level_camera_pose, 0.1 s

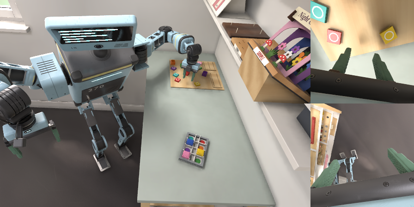R -368 585 374, 0 100 0, -83 0 -56, 110. L 268 783 1071, 0 100 0, 87 0 -50, 50. Base. Camera 856, 4 70 72, 100 -5 0
R408646343500600500417500444110 L567696518500600500587500450050 B500500500

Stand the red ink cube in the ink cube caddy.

L568696531500600500586500449050
